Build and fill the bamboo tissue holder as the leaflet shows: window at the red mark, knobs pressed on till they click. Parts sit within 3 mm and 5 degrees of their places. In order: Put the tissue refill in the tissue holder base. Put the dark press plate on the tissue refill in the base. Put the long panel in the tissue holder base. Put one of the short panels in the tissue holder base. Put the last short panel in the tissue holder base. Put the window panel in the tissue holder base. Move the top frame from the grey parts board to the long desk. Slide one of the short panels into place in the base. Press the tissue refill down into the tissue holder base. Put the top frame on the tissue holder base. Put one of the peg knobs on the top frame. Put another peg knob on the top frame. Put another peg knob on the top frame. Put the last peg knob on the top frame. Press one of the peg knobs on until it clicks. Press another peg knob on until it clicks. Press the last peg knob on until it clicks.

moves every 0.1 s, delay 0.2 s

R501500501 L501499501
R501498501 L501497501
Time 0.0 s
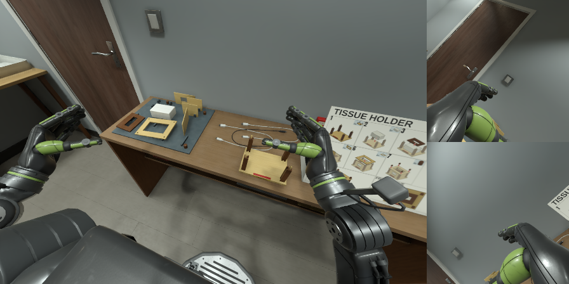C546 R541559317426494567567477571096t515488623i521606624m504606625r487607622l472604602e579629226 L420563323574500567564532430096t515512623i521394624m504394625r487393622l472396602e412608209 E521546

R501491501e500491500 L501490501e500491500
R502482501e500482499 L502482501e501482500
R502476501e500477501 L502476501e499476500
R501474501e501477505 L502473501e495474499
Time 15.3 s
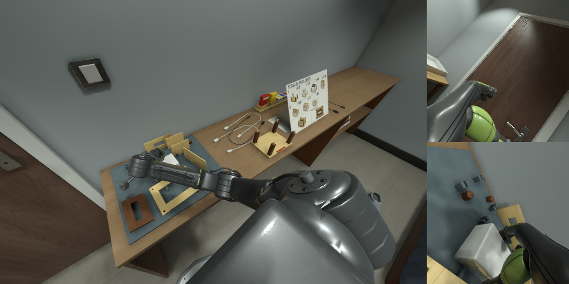C546 R442647354537588529440499580078t515500625i524594626m506594625r490540566l478539560e514617311 L378563203476500597592532523096t515512623i521394624m504394625r487393622l472396602e475608141 E460545

Rt500504500i500496500m501500500
Rt500501500i500501500m500499500
Rt500505500i500499500m500497500r500500499l501500499
Rt500509500i500497500m500495499r500500497l501500497
hold
Rt500509500i500495500m500494499r500500497l501500497
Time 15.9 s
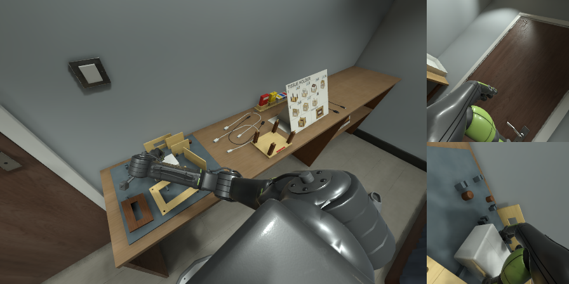C546 R442647354537588529440499580073t515503624i524592626m506591625r490540566l479539560e514617311 L378563203476500597592532523096t515512623i521394624m504394625r487393622l472396602e475608141 E460545

R500497500t500509500m500494500r500500497l501501497
R501491500i499495500m500494500
R501484501r500500497l500500498
R501479501r500501497l500500498
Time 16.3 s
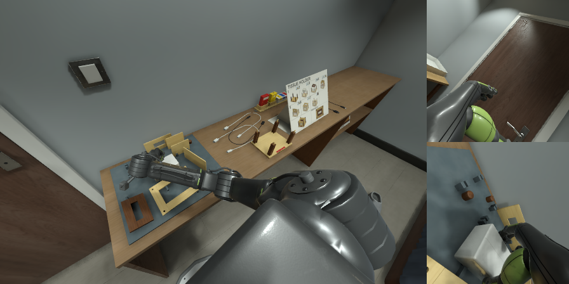C546 R442647354537588529440499580070t515505624i524590625m506590625r490540562l479539556e514617311 L378563203476500597592532523096t515512623i521394624m504394625r487393622l472396602e475608141 E460545

R500481501
hold
Rr500501498l500501498
hold
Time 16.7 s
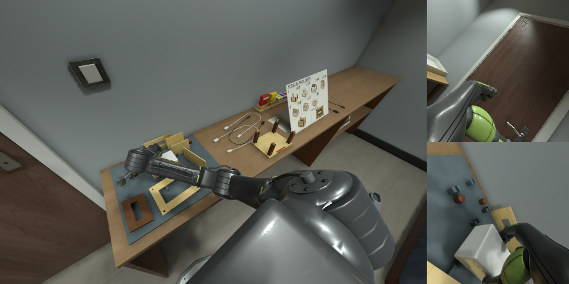C546 R442639354537588529440499580069t516505624i523589625m506589625r490541558l479540553e513615312 L378563203476500597592532523096t515512623i521394624m504394625r487393622l472396602e475608141 E460545

R501499500
R501494500i500497500r499501499l500501499
R501485500
R501474501
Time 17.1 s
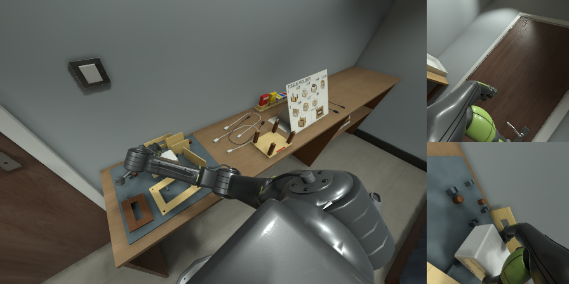C546 R442639354537588529440499580069t516505624i523589625m506589625r490542557l478541551e513615312 L378563203476500597592532523096t515512623i521394624m504394625r487393622l472396602e475608141 E460545

R503465502
R511463504
R525468508
R538477512
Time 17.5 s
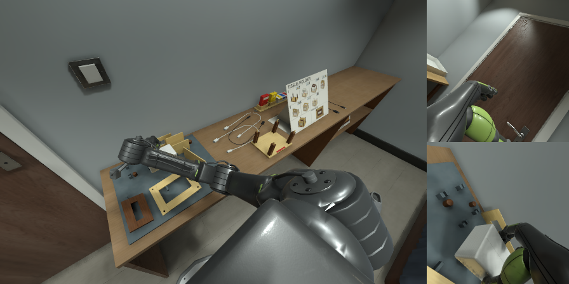C546 R443627354537588529439499580069t516505624i524589625m506589625r490542556l478541551e511613314 L378563203476500597592532523096t515512623i521394624m504394625r487393622l472396602e475608141 E460545

R547486515
R551492516e542502512
R552494516
R552495516
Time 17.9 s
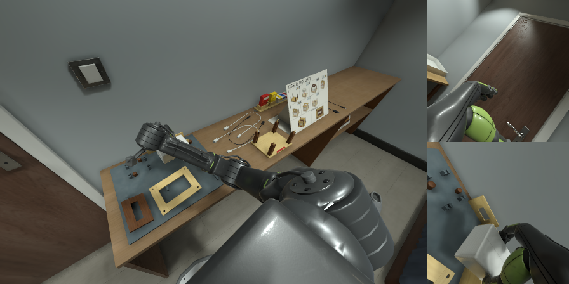C546 R460619359537588529439499579069t516505624i524589625m506589625r490542556l478541551e521612319 L378563203476500597592532522096t515512623i521394624m504394625r487393622l472396602e475608141 E460545

R552495516
R552495516500501499500
R552496516
R551497516
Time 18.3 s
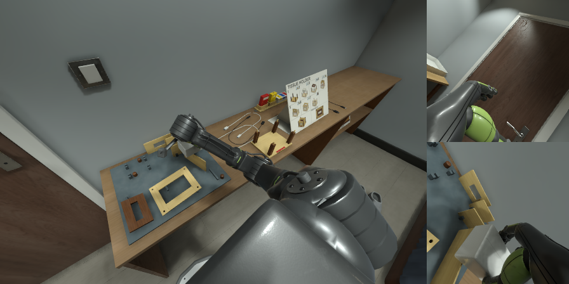C546 R482617366537588529439499580069t516505624i524589625m506589625r490542556l478541551e541613322 L378563203476500597592532522096t515512623i521394624m504394625r487393622l472396602e475608141 E460545

R552497516
R552497516499501500500
R551497517
R551497516
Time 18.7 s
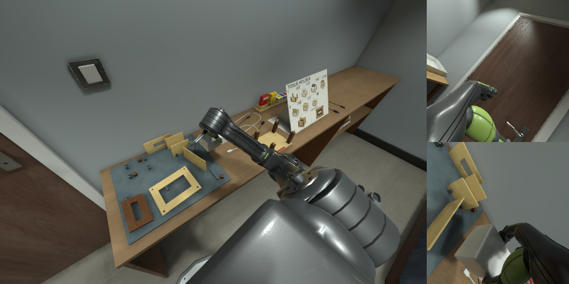C546 R505616372538588529440499580069t516505624i524589625m506589625r490542556l478541551e561610320 L378563203476500597592532522096t515512623i521394624m504394625r487393622l472396602e475608141 E460545

R551498516
R551498516
R550498515 L499500500
R549498515501501499500
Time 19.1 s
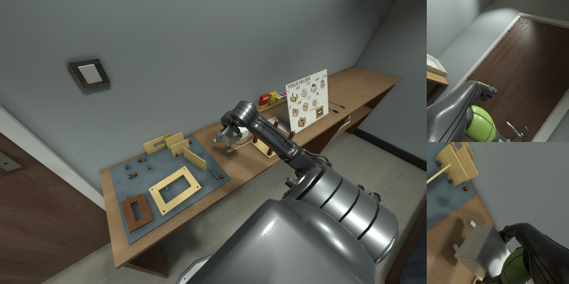C546 R527615379538588528440500580069t516505624i524589625m506589625r490542556l478541551e580605314 L378563203476500597592532522096t515512623i521394624m504394625r487393622l472396602e475608141 E460545

R548498515
R548498515t499508500i501497501m499495500r500501500
R547499515
R546500515
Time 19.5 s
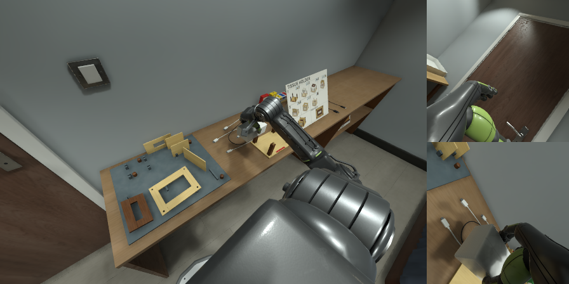C546 R548614386538588529441499580069t516506624i524589625m506589625r490542556l478541551e591602305 L378563203476500597592532522096t515512623i521394624m504394625r487393622l472396602e475608141 E460545

R546499515
R546499515
R546499514
R537502511
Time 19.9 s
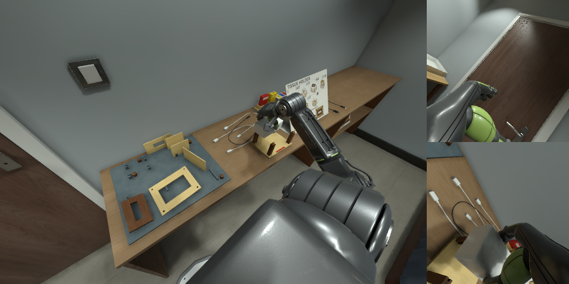C546 R569614392538588529441500581068t515506624i525589626m506589625r490543556l478541551e595601299 L378563203476499597592532522096t515512623i521394624m504394625r487393622l472396602e474608141 E460545

R520507506
R506509502
hold
hold
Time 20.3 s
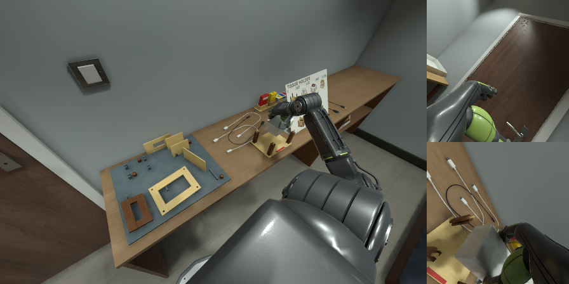C546 R582617396538588529441500581068t515506624i525589626m506589625r490543556l478541551e597600297 L378563203476500597592532522096t515512623i521394624m504394625r487393622l472396602e474608141 E460545

hold
R499499500
hold
hold
R497499500
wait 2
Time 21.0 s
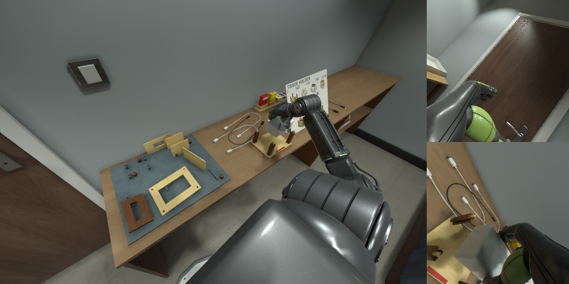C546 R583617396539588529441500581068t515506624i525589626m506589625r490543556l478541551e597601297 L378563203476500597592532522096t515512623i521394624m504394625r487393622l472396602e474608141 E460545

Rt501508501i499497500
hold
R499498501
R500498507499503502500
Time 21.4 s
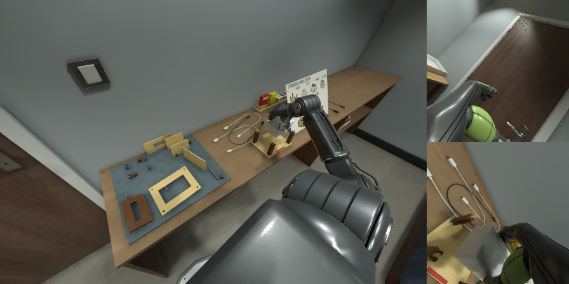C546 R582617396539588529441500581068t515505624i524589626m506589625r490543556l478541551e597601297 L378563203476500597592532522096t515512623i521394624m504394625r487393622l472396602e474608141 E460545

R500498512498505503500
R500499510
hold
hold
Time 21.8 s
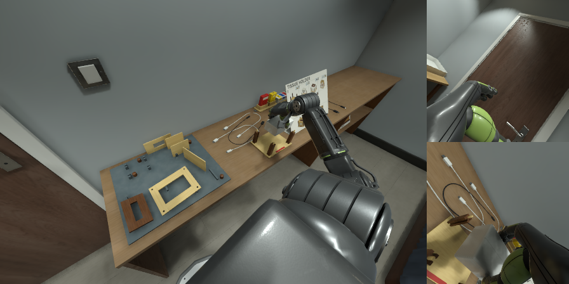C546 R583617398538589526444500583068t516505625i524589626m506589625r490543556l478541551e596600300 L378563203476500597592532523096t515512623i521394624m504394625r487393622l472396602e474608141 E460545

Rt499508500m501496500
hold
hold
R498505500
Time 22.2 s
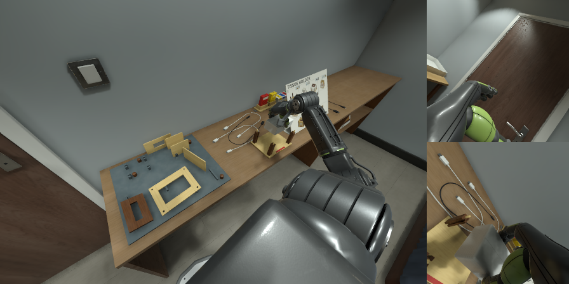C546 R583617399537589525444500583068t516505625i524589626m506589625r490543556l478541551e596599300 L378563203476500597592532522096t515512623i521394624m504394625r487393622l472396602e474608141 E460545

R498512500
R498521499500500499500
R499527499
R499531500
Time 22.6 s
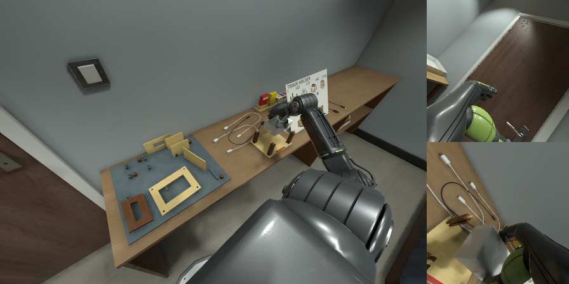C546 R583620399537589525444500583069t515506625i524589626m507589626r490543556l478541551e596600300 L378563203476500597592532523096t515512623i521394624m504394625r487393622l472396602e474608141 E460545

R499533500
R498534500
R498532500
R498523500
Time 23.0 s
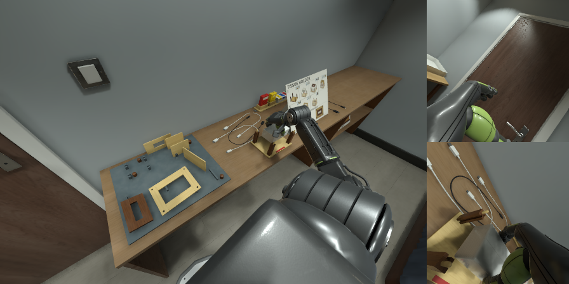C546 R583633399538589525444500583069t515506625i524589626m507589626r490543556l478541551e593605296 L378563203476500597592532522096t515512623i521394624m504394625r487393622l472396602e474608141 E460545

R499514500
R499508500
R499505500
hold
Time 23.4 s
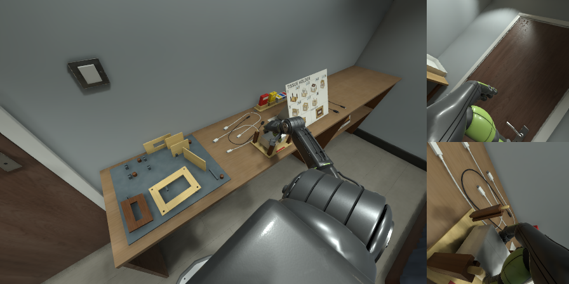C546 R583644399538589525444500583069t515506625i524589626m507589626r490543556l478541551e591608295 L378563203476500597592532522096t515512623i521394624m504394625r487393622l472396602e474608141 E460545

hold
Rt500504500i500498500m500497500
Rt501500500i500499500m500499500
Rt500498500i500502500m500502500
Rt500496500i500505500m500505500
Rt500490500i500508500m500511500r500499502l500499501
Ri500508500r500500504l501498505
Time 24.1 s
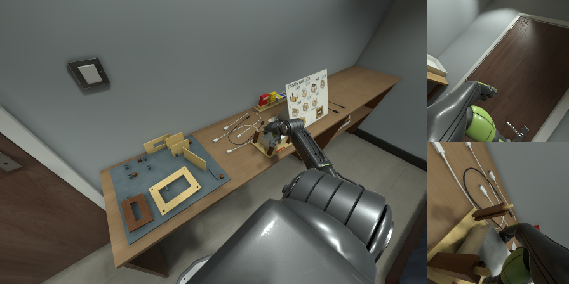C546 R583645399538589526444500583072t515503625i524591626m507591626r490543556l478541551e591609295 L378563203476500597592532522096t515512623i521394624m504394625r487393622l472396602e474608141 E460545

Rr500499504l501498505
Ri500502500l501498504
R499495500r500497504l500500504
R499487500r500498504
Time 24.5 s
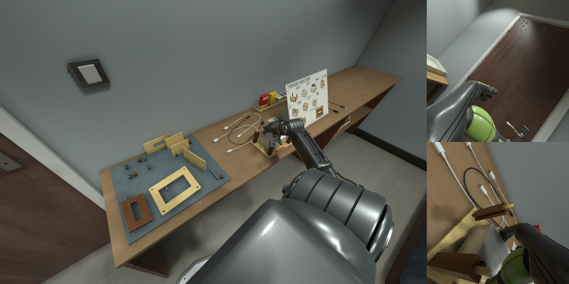C546 R583646399538589525444500583091t515494625i524600626m507601626r490542560l479539555e591609295 L378563203476500597592532522096t515512623i521394624m504394625r487393622l472396602e474608141 E460545

R499481500r500499504l500501503
R498479500
R498483500r500500502l501500501
Rt500499500
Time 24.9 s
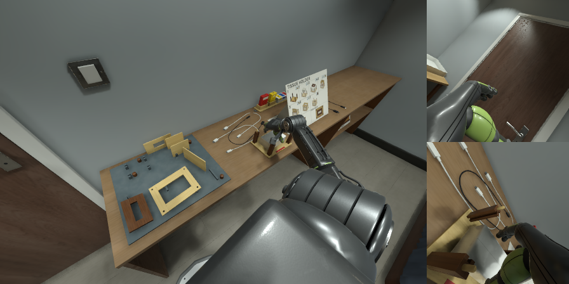C546 R583640399538589526444500583091t515494625i524600626m507601626r490540565l478539559e592607295 L378563203476500597592532522096t515512623i521394624m504394625r487393622l472396602e474608141 E460545

R499498501
hold
hold
R499490500t500510500i500489500m500489500
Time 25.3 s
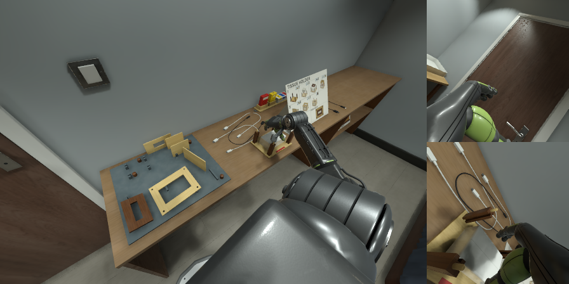C546 R583637399538589525444500583092t515493625i524600626m507601626r490540566l479539560e593606296 L378563203476500597592532523096t515512623i521394624m504394625r487393622l472396602e474608141 E460545

R498479499500499500500t500511500
R492470496500498500500t500509499i500491499m500489499
R484468492499496500500t500508499i500491499m500488499
R472475484498492501500t500511500i500489500m500488500
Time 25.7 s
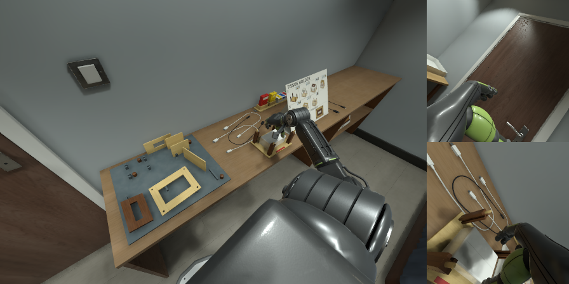C546 R582632399538589526444500583072t515503625i524589626m506591626r490540566l479539560e594605296 L378563203476500597592532522096t515512623i521394624m504394625r487393622l472396602e474608141 E460545

R462486476498489501500t500512500i500488500m500488500
R457492473498488502500t500511500i500495500m500495500
R455493473498487502500t500503500i500495500m500495500
R454494473497487502500t500503500
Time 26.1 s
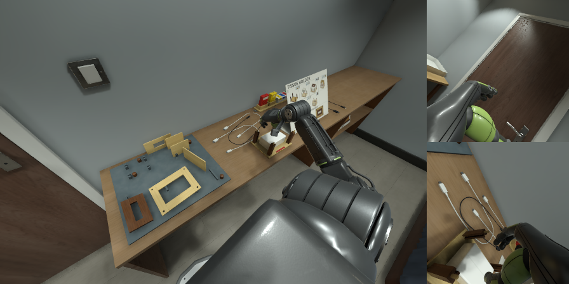C546 R569623391533590529434500575047t515515624i524577625m506577625r490540566l479539560e596603296 L378563203476500597592532523096t515512623i521394624m504394625r487393622l472396602e474608141 E460545

R454494473497487502500t500499500i500499500m500500501
R455494473497488502500t500505500i500498500m500498500r500500499l500500499
R455494474498487502500t500503500i500499500m500499500r500501500l500499500
R453495476498487502500t500504499i500497499m500497499r500500499l500500499
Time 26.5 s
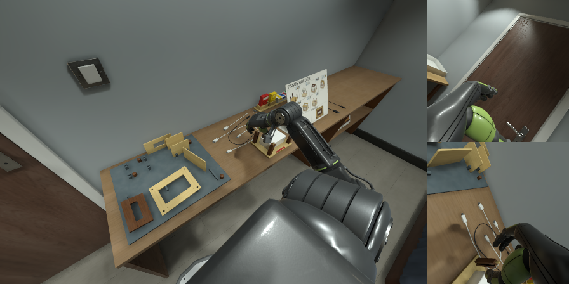C546 R550620379525592532421501561042t515518624i524574625m506575626r490540566l479539560e595604294 L378563203476500597592532523096t515512623i521394624m504394625r487393622l472396602e474608141 E460545

R452496479498487502500t500500499i499500500m499500500r500500501l500500501
R451497481497487502500t500499500i500501500m500501500
R450498483497486502500m500501500
R450499485498486502500
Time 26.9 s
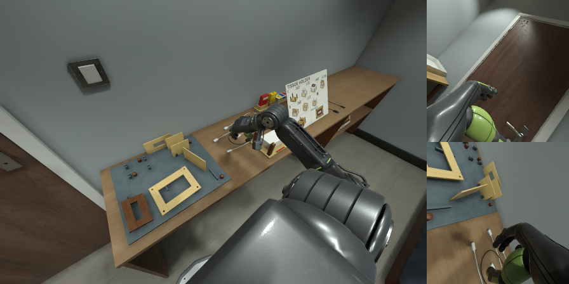C546 R530619369517593533410500544036t515521624i523573625m506573625r490540566l478539560e594604298 L378563203476500597592532523096t515512623i521394624m504394625r487393622l472396602e475608141 E460545

R450499485498487503500l500500499e483500523
R450499483498487503500e478504521
R451500481499487503500e475507519
R452500480499487503500e473509517
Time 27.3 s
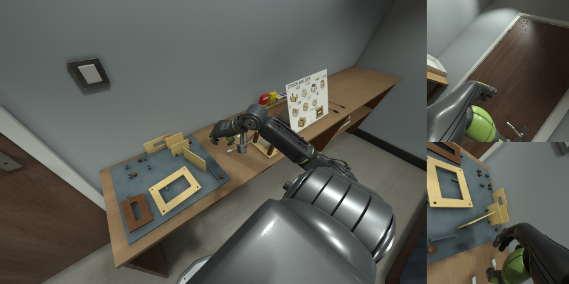C546 R508618362508594532403499526039t515520624i524574625m506573625r490540566l478539560e589602308 L378563203476500597592532523096t515512623i521394624m504394625r487393622l472396602e475608141 E460545

R452500477499487503500
R453499475499488504500
R454500474499488504500
R456501472499488503500
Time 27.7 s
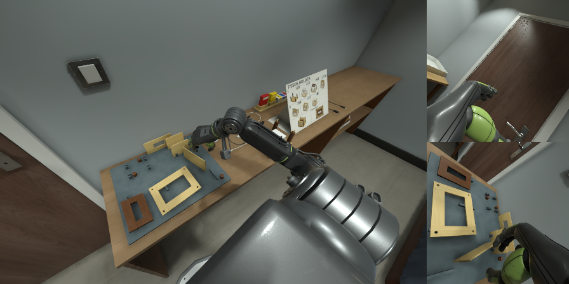C546 R488618352499595532400496507039t515520624i524574625m506573625r490540566l478539559e578605316 L378563203476500597592532523096t515512623i521394624m504394625r487393622l472396602e475608141 E460545

R457503471500488503500
R459505469500488504500e467516497
R461507467499488504500
R464510465499488503500
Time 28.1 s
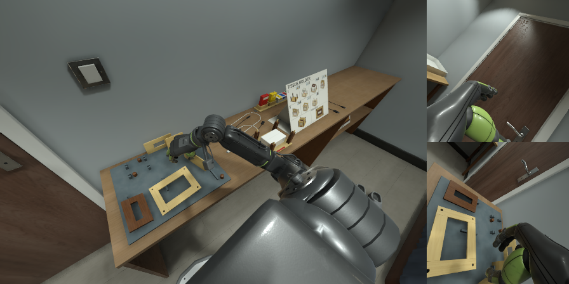C546 R469619340489595530401492489039t515520624i524574625m506573625r490540566l478539559e563610319 L378563203476500597592532523096t515512623i521394624m504394625r487393622l472396602e475608141 E460545

R467513464498488503500
R468515464498488502500
R467515466498488501500
R465515469498488501500
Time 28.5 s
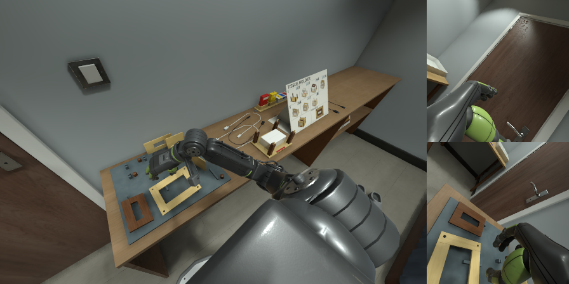C546 R453624325480595525405488472039t515520624i524574625m506573625r490540566l478539559e551616317 L378563203476500597592532523096t515512623i521394624m504394625r487393622l472396602e475608141 E460545

R464516472497489500500e468508490
R463516475497489500500
R462515477497489499500
R462515477497489499500
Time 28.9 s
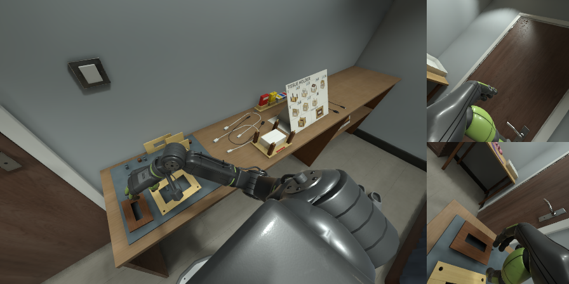C546 R437631311476595518411486456039t515520624i524574625m506573625r490540566l478539559e538620313 L378563203476500597592532523096t515512623i521394624m504394625r487393622l472396602e475608141 E460545

R464514479497489499500
R477514487498493499500
R490513495499497500500e494499499
R499509499e502500501
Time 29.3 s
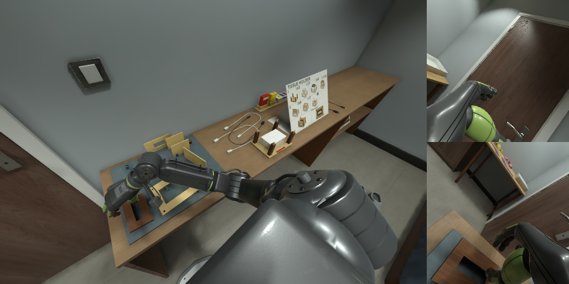C546 R422638302476597511419486443039t515520624i524574625m506573625r490540566l478539559e523620311 L378563203476500597592532523096t515512623i521394624m504394625r487393622l472396602e475608142 E460545

hold
hold
hold
hold
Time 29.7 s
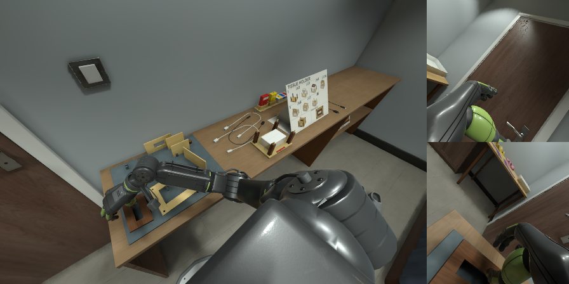C546 R420641301476597510420486442039t515520624i524574625m506573625r490540566l478539559e521619311 L378563203476500597592532523096t515512623i521394624m504394625r487393622l472396602e475608142 E460545

hold
R502499501
hold
hold
hold
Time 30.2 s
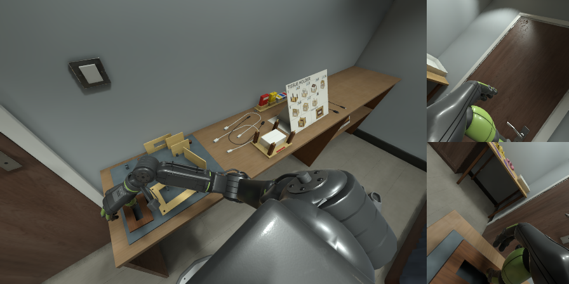C546 R421641301476597510420486442039t515520624i524574625m506573625r490540566l478539559e521619311 L378563203476500597592532523096t515512623i521394624m504394625r487393622l472396602e475608142 E460545

R501512501499500501500
R502524502498500501500
R502526502
R501519501
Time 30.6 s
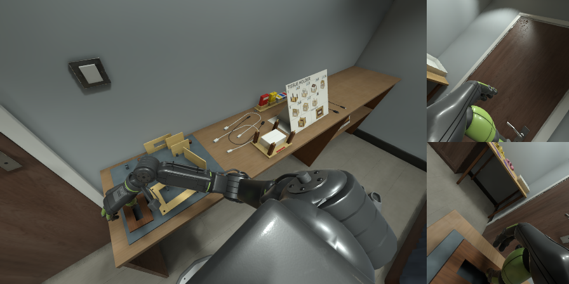C546 R421643301476596510420485442039t515520624i524574625m506573625r490540566l478539559e522620310 L378563203476500597592532523096t515512623i521394624m504394625r487393622l472396602e475608142 E460545

R501511500
hold
hold
hold
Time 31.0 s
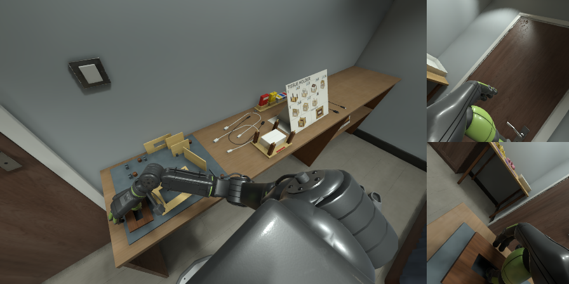C546 R421652301475597508420484442039t515520624i524574625m506573625r490540566l478539559e524622308 L378563203476500597592532523096t515512623i521394624m504394625r487393622l472396602e475608142 E460545

Rt500505500i500496500m500496500
hold
Rt500505500i500495500m500496500
Rt500504500i500496500m500496500
Rt500504500i500496500m500496500
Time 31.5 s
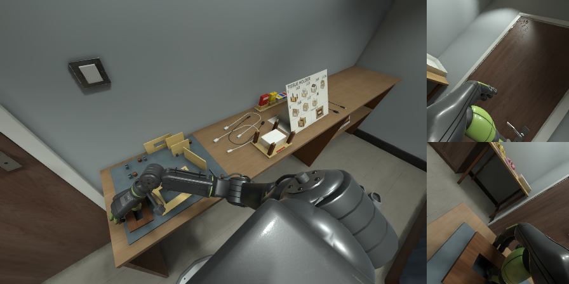C546 R421652301475597508420484443031t515524624i524570625m506570625r490540566l478539559e524622308 L378563203476500597592532523096t515512623i521394624m504394625r487393622l472396602e475608142 E460545

Rt500504500i500495500m500496500
Rt500502500i500499500m500499500
Rt501508498i499497499m500497499r500500498l501500499
Rt501515496i499494498m500495498r500500497l501500497
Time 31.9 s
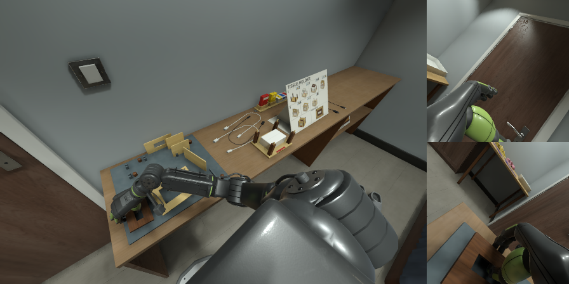C546 R421652301475597508420484443026t515526625i524567626m506567625r490540566l478539559e524622308 L378563203476500597592532523096t515512623i521394624m504394625r487393622l472396602e475608142 E460545

Rt501516495i499493498m500494497
Rt501516496i499491498m500492497r500500497l501500497
Rr500500497
R501496501l501501498
